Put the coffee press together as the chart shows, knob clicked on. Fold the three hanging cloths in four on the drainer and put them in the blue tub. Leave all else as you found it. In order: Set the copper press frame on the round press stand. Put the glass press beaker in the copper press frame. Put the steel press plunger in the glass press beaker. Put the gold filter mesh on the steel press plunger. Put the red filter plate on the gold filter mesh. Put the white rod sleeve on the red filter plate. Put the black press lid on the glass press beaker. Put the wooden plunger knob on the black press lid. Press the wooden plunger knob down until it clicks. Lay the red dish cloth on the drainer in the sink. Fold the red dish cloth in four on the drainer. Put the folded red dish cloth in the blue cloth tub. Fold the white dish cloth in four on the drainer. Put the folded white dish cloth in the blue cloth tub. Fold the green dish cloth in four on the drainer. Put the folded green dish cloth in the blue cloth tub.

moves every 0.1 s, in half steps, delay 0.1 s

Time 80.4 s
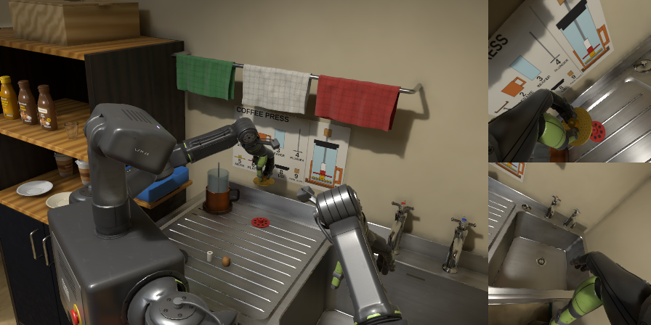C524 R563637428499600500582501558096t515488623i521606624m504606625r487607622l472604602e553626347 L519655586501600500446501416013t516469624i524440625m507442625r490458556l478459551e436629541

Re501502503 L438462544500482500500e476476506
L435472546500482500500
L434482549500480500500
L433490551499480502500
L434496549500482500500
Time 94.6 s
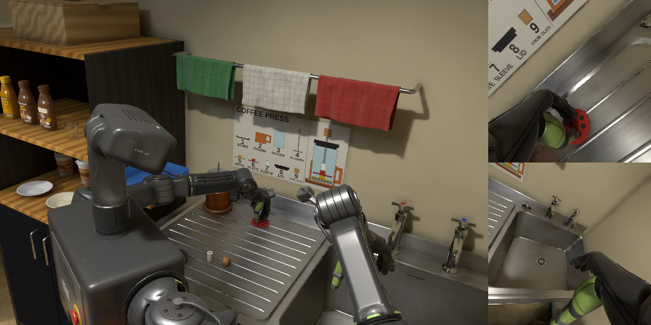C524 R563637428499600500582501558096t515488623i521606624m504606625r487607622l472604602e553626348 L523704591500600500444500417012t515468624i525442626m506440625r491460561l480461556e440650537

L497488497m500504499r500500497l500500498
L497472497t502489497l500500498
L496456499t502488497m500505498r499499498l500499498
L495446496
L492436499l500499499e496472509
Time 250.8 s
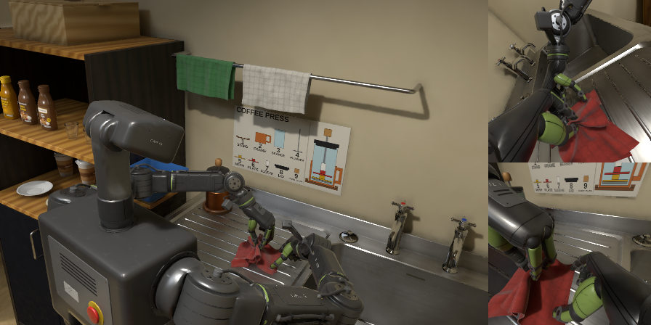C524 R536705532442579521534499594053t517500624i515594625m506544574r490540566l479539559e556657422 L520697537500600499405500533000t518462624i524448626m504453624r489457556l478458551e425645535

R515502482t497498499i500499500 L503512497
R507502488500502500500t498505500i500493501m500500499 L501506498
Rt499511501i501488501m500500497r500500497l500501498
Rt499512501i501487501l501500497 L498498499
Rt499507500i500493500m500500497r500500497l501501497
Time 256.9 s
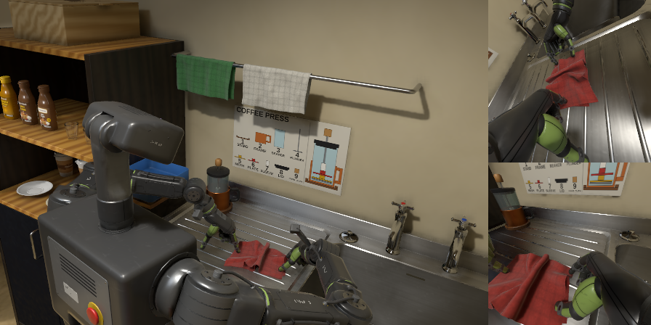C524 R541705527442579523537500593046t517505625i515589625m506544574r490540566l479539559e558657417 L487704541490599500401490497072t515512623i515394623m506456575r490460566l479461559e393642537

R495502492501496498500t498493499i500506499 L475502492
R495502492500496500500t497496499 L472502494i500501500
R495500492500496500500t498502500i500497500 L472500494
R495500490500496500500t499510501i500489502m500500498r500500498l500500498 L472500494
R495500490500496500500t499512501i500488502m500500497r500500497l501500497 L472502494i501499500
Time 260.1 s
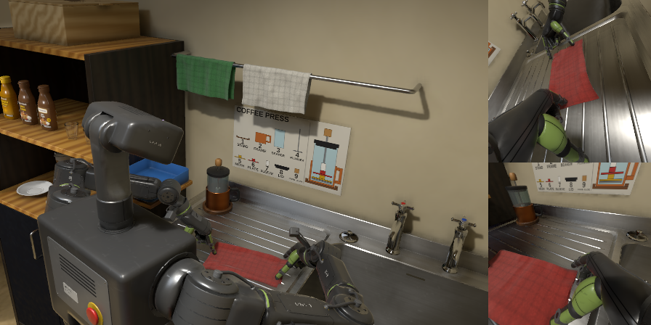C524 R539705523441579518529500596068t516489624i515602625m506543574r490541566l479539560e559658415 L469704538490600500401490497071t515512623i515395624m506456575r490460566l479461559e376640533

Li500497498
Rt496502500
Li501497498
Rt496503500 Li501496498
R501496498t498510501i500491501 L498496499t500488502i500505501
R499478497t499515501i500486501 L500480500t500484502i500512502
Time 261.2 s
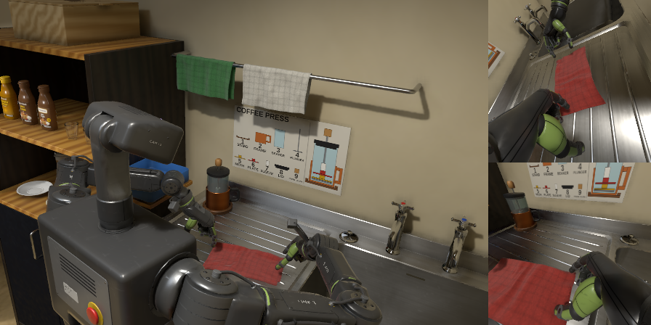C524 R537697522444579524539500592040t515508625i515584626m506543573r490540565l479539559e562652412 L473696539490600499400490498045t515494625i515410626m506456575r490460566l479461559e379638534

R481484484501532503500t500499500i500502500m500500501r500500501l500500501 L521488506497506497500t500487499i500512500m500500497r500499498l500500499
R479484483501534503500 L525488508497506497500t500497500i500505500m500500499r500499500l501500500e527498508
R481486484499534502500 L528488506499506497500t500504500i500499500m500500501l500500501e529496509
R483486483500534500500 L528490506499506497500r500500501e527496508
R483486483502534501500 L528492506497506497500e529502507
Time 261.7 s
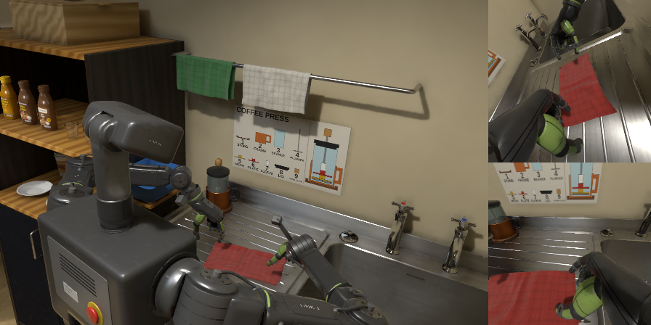C524 R533694519452579539563500578042t515508625i515586626m506543574r490540566l479539559e563653407 L479694541493600497400493504039t515490625i515416626m506456574r490459566l479461560e384638536

R481486484502534501500 L529490507498506495500
R478488485502536501500 L530492505500506496500
R477490487499536502500 L528494506499506497500
R477492489499534502500 L528492505497506497500
R475496492502532501500e482514536 L531494503497506497500
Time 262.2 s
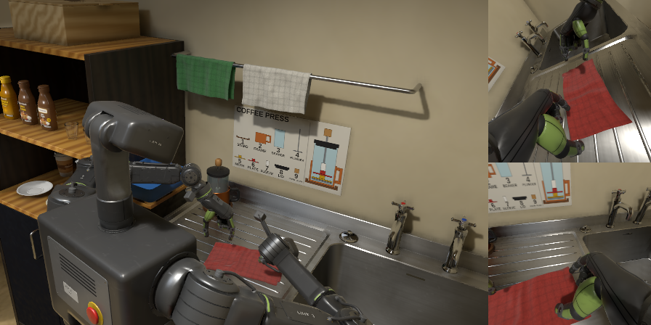C524 R528691515469578554587500549042t515508625i515586626m506543574r490540566l479539559e558662410 L488692544496600495401497510042t515492625i515414626m506456574r490459566l478461560e393639538

R470500495502532501500e491486550 L530496501498508499500
R468500494500534500500e498454566 L530496501498508499500
R472502495500534500500e491450572 L530496501498506499500
R471502497500534500500e478472569 L530498499497506497500
R469504497500534500500e466494564 L529500496497508497500
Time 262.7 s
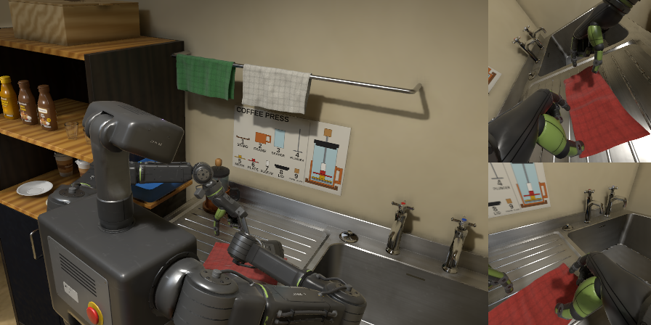C524 R521692515488577562598500519042t515508625i515586626m506543574r490540566l479539559e555655426 L497692544497600492402498517042t515492625i515414626m506456574r490459566l478461560e402640538

R469502497500534500500e463498563 L529502496498508499500
R469504497500534500500e458496563 L527502496498506499500
R469506497500534500500e454494562 L527504496498506499500
R470512501500530500500e452494556 L531508493498506499500
R468520505500528500500e450498551 L537514487499508497500
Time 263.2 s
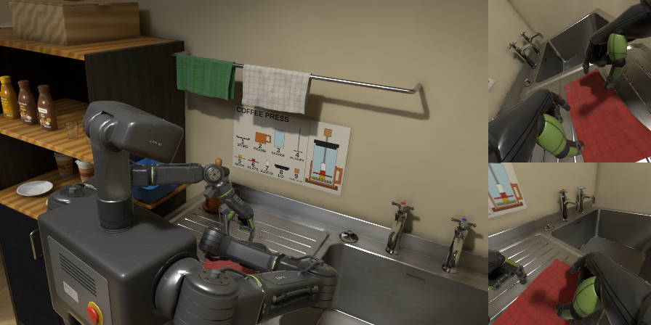C524 R513694515508577564599500488042t515508625i515586626m506543574r490540566l479539559e543654442 L505694544497599490403500524042t515492625i515414626m506456574r490459566l478461560e412642538

R469524507500524500500e452498546 L539522483501508498500
R473524509500518500500e458498537 L533526481500506500500
R478520507500514500500e466498527 L525520484500504500500
R484514502500510500500e473498520 L518512488
L507506492
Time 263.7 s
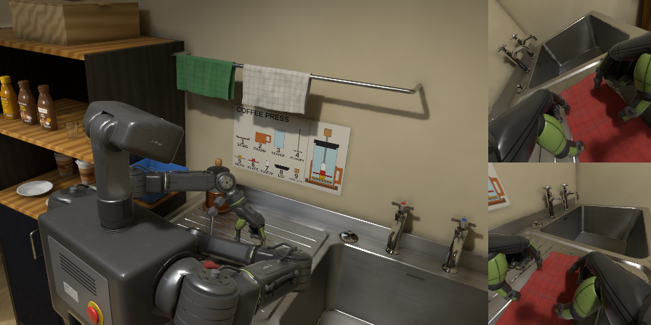C524 R507700517519577561596499471042t515508625i515586626m506543574r490540566l479539559e533654452 L513700541497599489404500529042t515492625i515414626m506456574r490459566l478461560e420645536

R498500499 L502500494
R501498498
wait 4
L501496496
hold
hold
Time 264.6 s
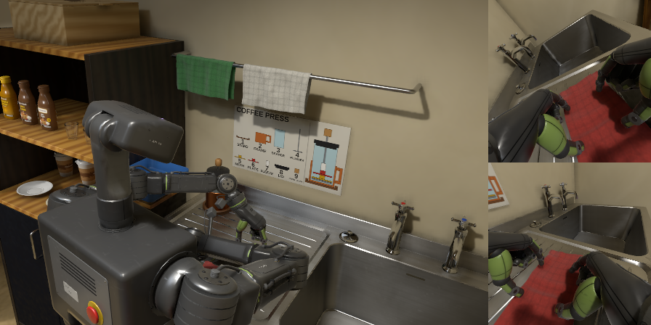C524 R507700518519577561596499471042t515508625i515586626m506543574r490540566l479539559e532654452 L513700540497599489404500529042t515492625i515414626m506456574r490459566l478461560e421646536

R501500498t500498500i500502500 L499500497t500502500i500498500
R501508498 L499508497
R499516497e497498503 L499516497t500502500
R499518497e496498505 L500520496
R499516497 L501518498
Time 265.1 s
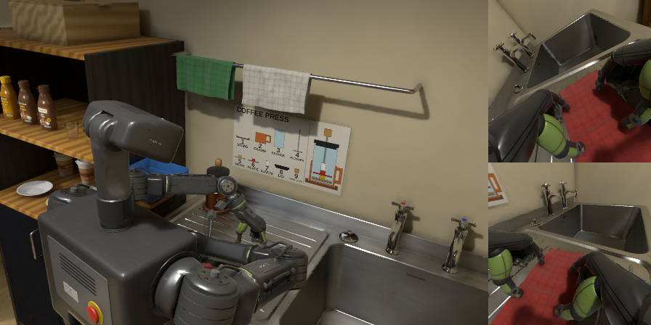C524 R507704518519577561596499471045t515506625i515588626m506543574r490540566l479539559e532654452 L513704540497599489404500529045t515495625i515412626m506456574r490459566l478461560e421647535

R500512496 L501512498
R500508496 L499506497
L499506497
R501504498 L499506497
L499506497500502500500i500499500
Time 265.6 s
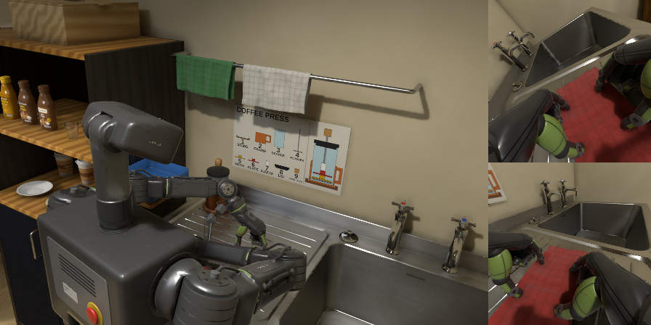C524 R506705517519576562596499471045t517506625i515588626m506543574r490540566l479539559e531655452 L513705540497599490404500529046t515495624i515412626m506456574r490459566l478461560e422648535

Rt497499499 Lt500499500
hold
Rt497504500i499496500 Lt500496500i500503500l501500499
Rt498506500 Lt500490500i500509500m500500498r500500498l501500498
Lt500484499i500516499m500500497r500500497l501500497
Rt498505500i500496500 Lt500481499i501517499m500500497r500500497
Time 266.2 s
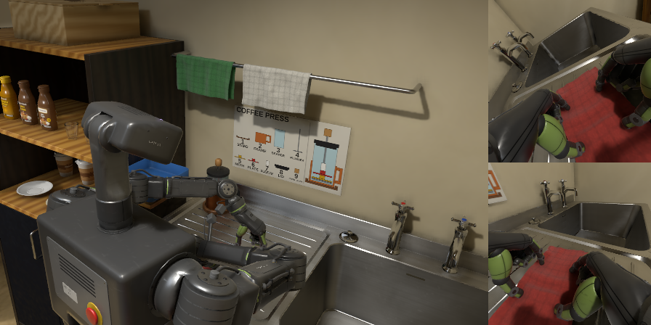C524 R506705517519576562596499471042t517508624i515586626m506543574r490540566l479539559e531655452 L513705540497599490404500529039t516491624i515417626m506456573r490460565l479461558e422648535

Rt498505500i500496500 Lt501481498i502517498m500500497r500500497l500500497
Ri500496500 Lt501483497i502514497m500500497r500500497
Rt498504500i500496500 Lt501487497i501512497m500500497r500500497l500500498
Rt498504500i500495500 Lt500490498i500509498m500500497r500500497l501499498
Rt498504500 Lt500493499i500507499m500500497l501499498
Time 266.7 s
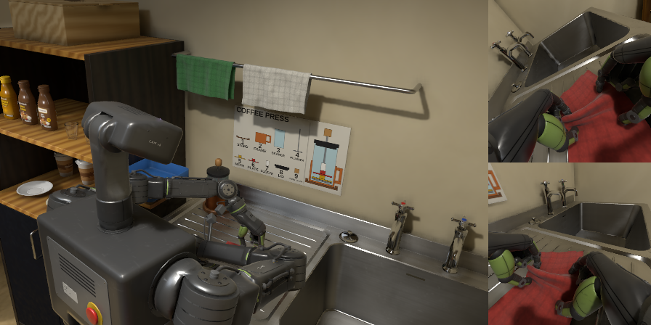C524 R507705518519576562596499471035t517512624i516582626m506543574r490540566l479539559e531655452 L513706540497599490404500529001t517465621i517441622m506456568r490460560l479460555e422649535

Rt498504500i499495500 Lt500494499i500506499m500500497r500499497l500499498
Rt498504500i499495500 Lt500494499i500506499m500500497l500500498
Rt498504500i499495500 Lt500493499i501506499m500499498l500499498
Rt498499500i500495500 Lt500492498i501507498m500499498r500499499l500499499
Ri500495500 Lt500491498i501508498
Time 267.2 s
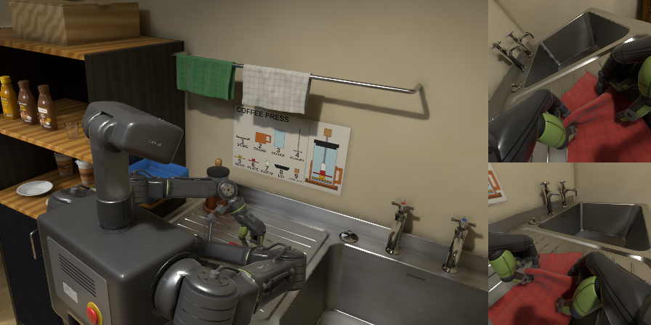C524 R507705517519576562596499471028t517517624i516577626m506543574r490540566l479539559e531655452 L513706540497599489404501529000t516461622i517445623m506456563r490459557l479459551e422649535

Ri500494500 Lt500491497i501509497r499499499
Ri499494500 Lt501490497r499499499
Ri499494500 Li502510497
Ri499493499
Ri499492499 Lt501489496r500499500
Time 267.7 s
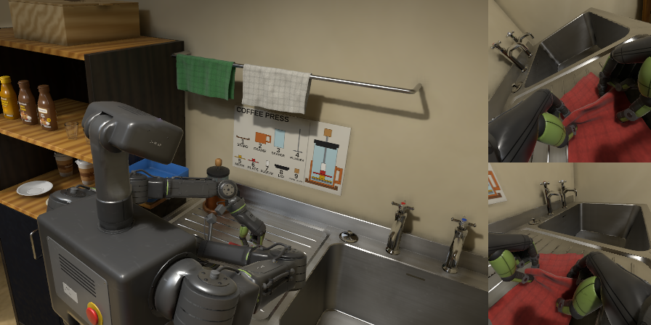C524 R507705517520576562596499471026t517515624i516570626m506543574r490540566l479539559e531655452 L514705540498599489404501529000t516461622i517445623m506455562r490458556l478458551e422649535

Li501511496
Ri500495500 Lt500488496
Ri500496500
Ri500495500
Ri500495500
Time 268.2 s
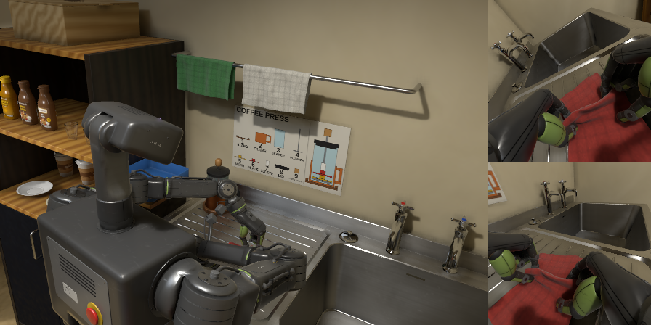C524 R507705517520576562596499471022t517515624i516562625m506543574r490540566l479539559e531655452 L514705540498599489404501529000t516461623i516446624m506455562r490457556l478458551e422649535

Ri500495500 Lt501487496
Ri501495500
Ri501495500 Li502512495
Ri501495500
Ri500495499
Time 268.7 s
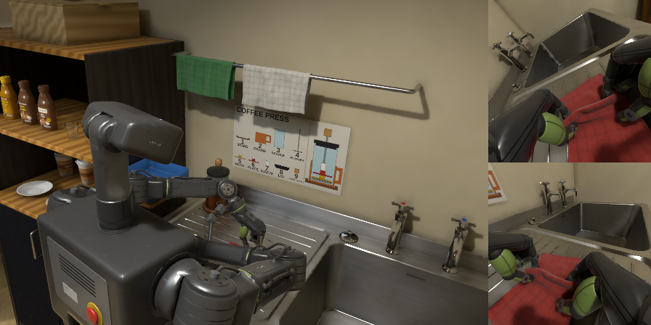C524 R507705517519576562596499471018t517516624i517554626m506543574r490540566l479539559e531655452 L513705540498599489404501529000t516461623i516445624m506455562r490457556l478458551e422649535

Ri501494498
Rt498506500i500497499
Rt498512498i501493497m500500498r500500498l500500499
Rt499518497i502487495m500500497r500500497l501500497
Rt499518496i503486494m500500497 L499504497
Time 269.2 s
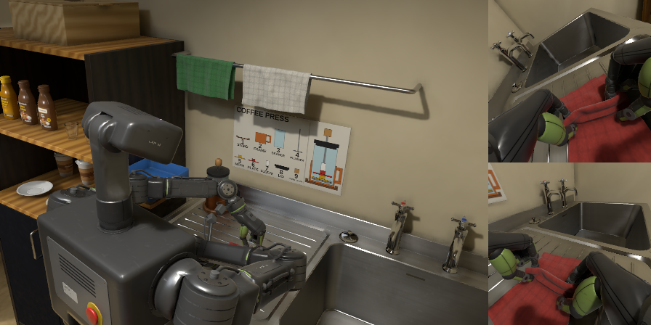C524 R506706517519576562596500471010t518520624i517547624m506543574r490540565l479539559e531655452 L513705540498599489404501529000t516461623i516445624m506455562r490457556l478458551e422649535

Ri502489495m500500497r500500497l501501497
Rt499515497i503488494m500500497r500500497
Rt499516497m500500497l500500498
Rt499516496m500500497r499500497l500500498
Rt499517496m500500497l500500498
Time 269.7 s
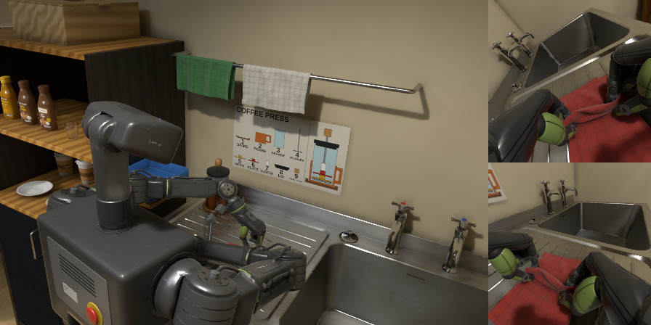C524 R506706518519576562596499471001t518528624i518543623m506544568r491540561l479540555e531655452 L513705540498599489404501529000t516461623i516445624m506455562r490457556l478458551e422649535

Rm500500497r500501497l500501498
Ri503487493m500500497l500501498
Rm500501498
Rm500501498r499501499l500501499
hold
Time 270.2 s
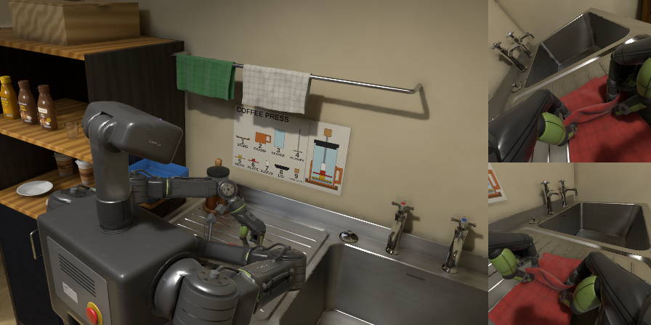C524 R506705518519576562596499471000t518529624i518545623m506545563r490542557l478541551e531655452 L513705540498599489404501529000t516461623i516445624m506455562r490457556l478458551e422649535

Rr500501499
Rr500502499
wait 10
R501494498 L499496497
R501486498 L499488497
R501476498e502482505 L499476497
R500470496e503472508 L499468497
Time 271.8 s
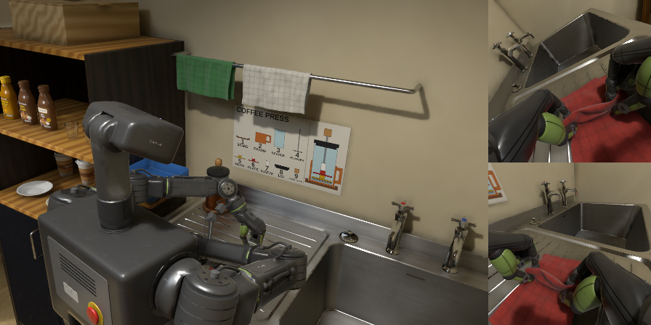C524 R507703518519577561596499471000t517530624i518545623m506545563r490543556l478542551e532653453 L513703540497599489404500529000t516460623i516445624m506455562r490457556l478458551e421647535

R500464496e505466508 L499462497
R500460496e506468507 L500458496
R499454497e505460508 L501454496
R501452498499500502500e505450510 L501452498
R501450496499498502500e508442507 L499450497499498502500
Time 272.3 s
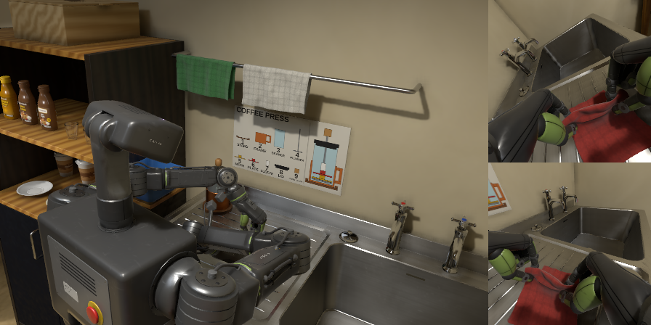C524 R506693517519577561596499471000t517530624i518545623m506545563r490543556l478542551e533645455 L513693540497599490404501529000t516460623i516445624m506455562r490457556l478458551e420643536

R501450496499496502500e507442505 L499448497499496502500
R504452500497496501500e508442501 L498452499497494501500
R508456501497494501500e509440499 L497456503497492501500
R507468503498488499500e508450495 L496470505497488501500
R509480504498484499500e513460490 L497480503498486499500
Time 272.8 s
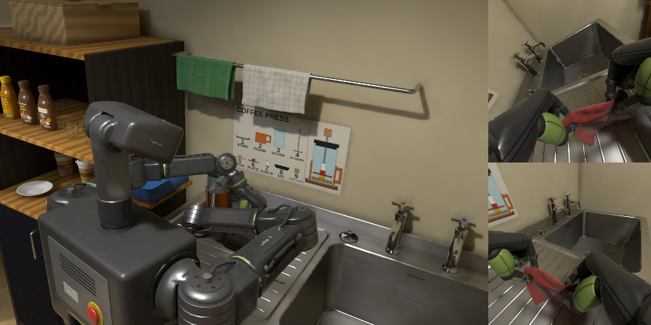C524 R508681518514578561597500477000t517530624i518545623m506545563r490543556l478542551e536626455 L513681541497599487403500522000t516460623i516445624m506455562r490457556l478458551e419637538

R509486504497484501500e516468487 L497488503500484500500
R511488504497484501500e517472485 L498490506500484500500
R511492504496484499500 L498490506498484499500
R511494504496484499500 L496492505498484499500
R512490507497484501500 L495490507498484499500
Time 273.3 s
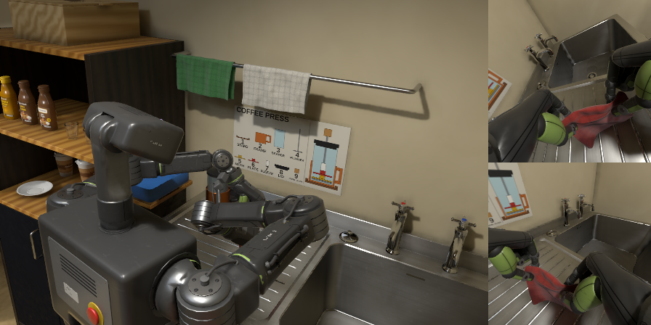C524 R510679520505580560600499493000t517530624i518545623m506545563r490543556l478542551e540619451 L512678543500599486400501507000t516460623i516445624m506455562r490457556l478458551e415635539

R512492507497482501500 L495494507497482501500e493490502
R512492507498482499500 L498494506500482500500e493488502
R511490504498484499500 L498492506500484500500
R511492504498484499500 L496492505498484499500
R510492506498484499500 L495492507498484499500
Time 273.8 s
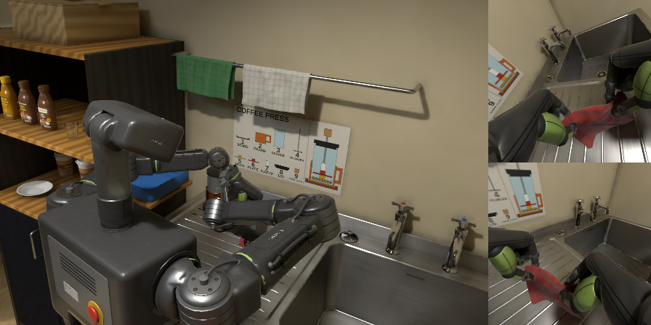C524 R513677522496581558600499507000t517530624i518545623m506545563r490543556l478542551e544617447 L511677546502599484400500493000t516460623i516445624m506455562r490457556l478458551e413633539

R512492507497484501500 L495492507500484500500
R512492507499484502500 L496492505500486500500
R511492504500486500500 L497494503497486501500
R507494503498488499500 L499494504499488502500
R507494503498490499500 L497494503500490500500
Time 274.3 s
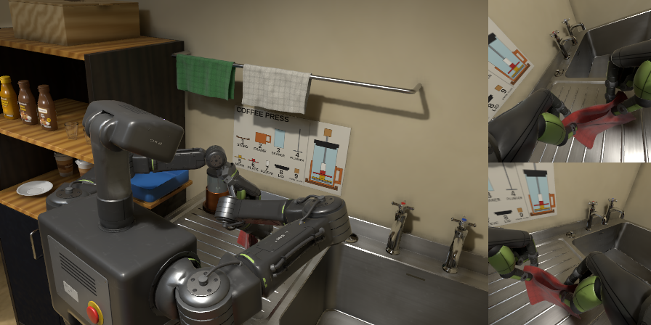C524 R515676525488582555598499522000t517529624i518545623m506545563r490543556l478542551e548615443 L510676548504598483402500479000t516460623i516445624m506455562r490457556l478458551e411632539

R506494502500492500500 L497494501500492500500
R503496499
hold
hold
hold
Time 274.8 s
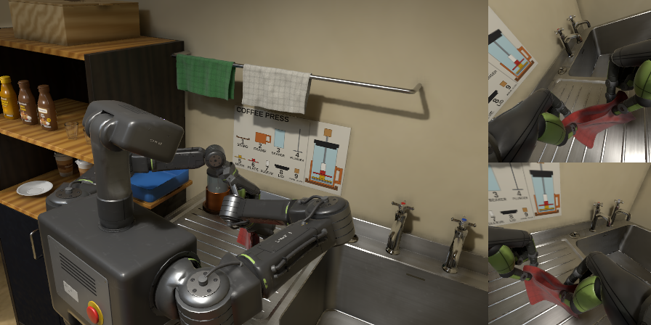C524 R516675526486583554597500526000t517529624i518545623m506545563r490543556l478542551e550614441 L510675549504598483403500474000t515460623i516445624m506455562r490457556l478458551e410631539

hold
hold
hold
hold
R505498498498496499500 L501498498499496497500
R509500499498492499500 L501500496499492497500
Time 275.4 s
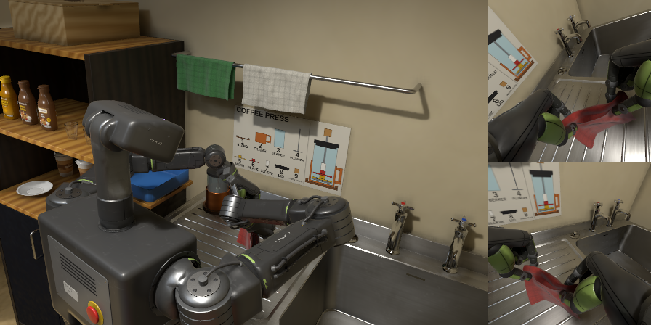C524 R516675526485583554596500526000t517529624i518545623m506545563r490543556l478542551e550614440 L510675549504598483403500474000t515460623i516445624m506455562r490457556l478458551e410631539

R513500501499490497500 L501500496499490497500
R514502501499488497500 L503500497499488497500
R516500502500486496500 L503502497499486497500
R516502502498486495500 L503502497498486495500
R516502502497484497500 L503504497498484495500
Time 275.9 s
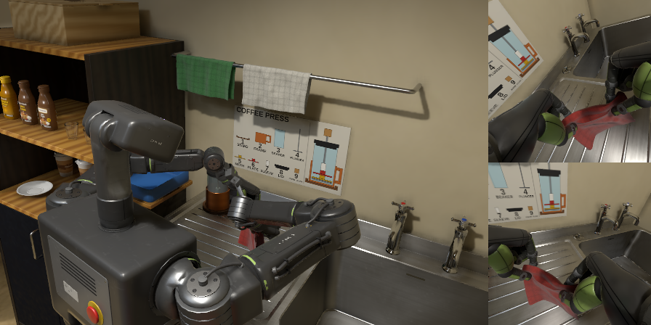C524 R520676527482584551593497537000t517529624i518545623m506545563r490543556l478542551e553614437 L511676549509598482407502463000t515460623i516445624m506455562r490457556l478458551e408632539

R516502502497484497500 L503504497498484495500e502498501
R514504501500484496500 L500506496499484497500
R510506497500484496500 L497506492499484497500
R503510493500486496500 L492510488498486495500
R495516490500488494500 L487516484500488494500
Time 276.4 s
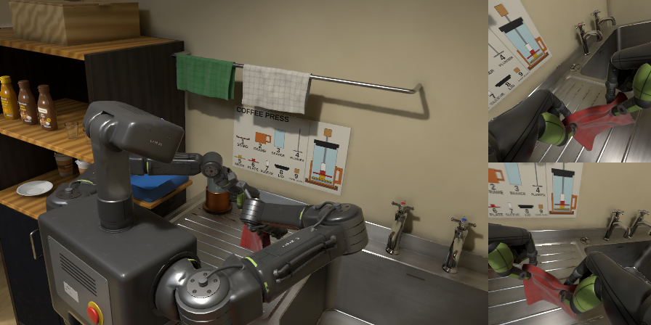C524 R523678527478586546586495551000t517529624i518545623m506545563r490543556l478542551e555614433 L511678548516597482414505450000t515460623i516445624m506455562r490457556l478458551e406632539

R487524484500490494500 L478522481502490494500
R479526481502492494500 L471528476502492494500
R476526480502494494500 L469528475502494494500
R475528477502496494500 L470528473502496494500
R473528476502496494500 L472528474502496494500
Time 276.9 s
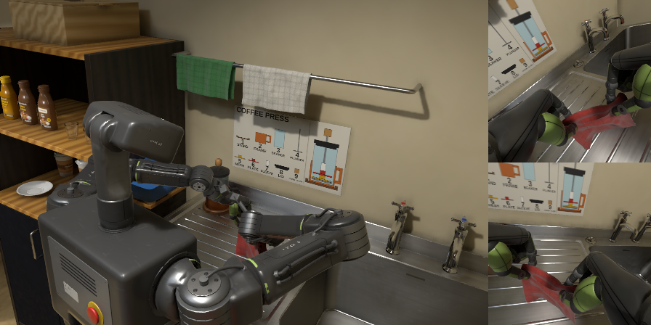C524 R519685524479587545581490557000t517529624i518545623m506545563r490543556l478542551e556618433 L505685543522596485418510443000t515460623i516445624m506455562r490457556l478458551e399636539

R473526476505496493500 L471528476503496493500
R471528476505498493500 L469528475503498493500
R469528475504498495500 L470526473504498495500
R471526476505498493500 L470526473505498493500e469516490
R472526474505498493500 L472526474505500493500
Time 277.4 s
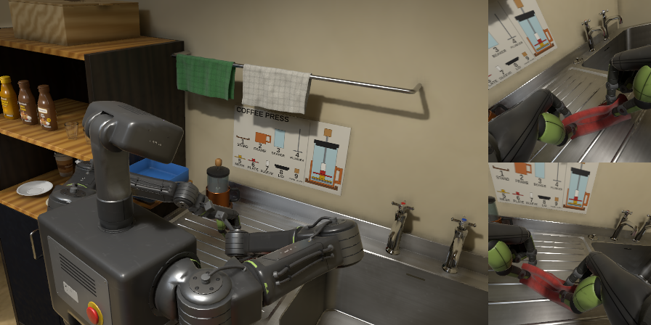C524 R512693518483586548579483559000t517529624i518545623m506545563r490543556l478542551e554625436 L497693537528595489421516441000t515460623i516445624m506455562r490457556l478458551e389642537

R472526474504500495500 L472526474504500495500
R473524476504500495500e471486536 L473524475504500495500
R474522479504500495500e460458549 L475520477504500495500
R477516482504500495500e459462544 L478516481504500495500
R481514482e463476535 L481514484
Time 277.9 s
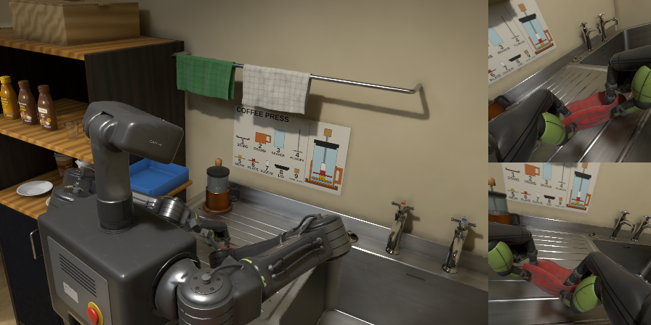C524 R504700511487585551577476559000t517529624i518545623m506545563r490543556l478542551e546624446 L489700531534594493422524442000t515460623i516445624m506455562r490457556l478458551e379647533

R486510486501500496500e468484528 L487512484501500498500
R495504492e481490516 L494504489501500498500
R500500496e493492506
hold
hold
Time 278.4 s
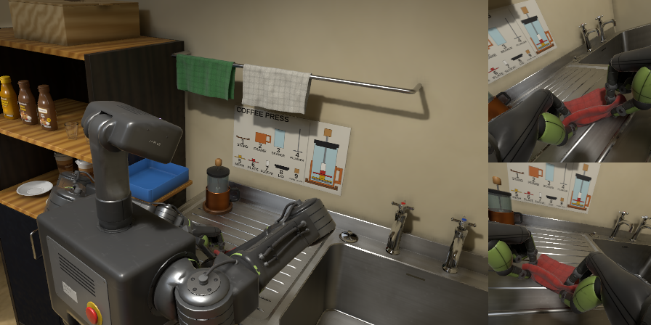C524 R501703510489585552577474558000t517529624i518545623m506545563r490543556l478542551e541621450 L487702529536593494423526442000t515460623i516445624m506455562r490457556l478458551e377648532

hold
L499498497
L499500497
L499500497
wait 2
R507486503502498501500 L507488503502498501500
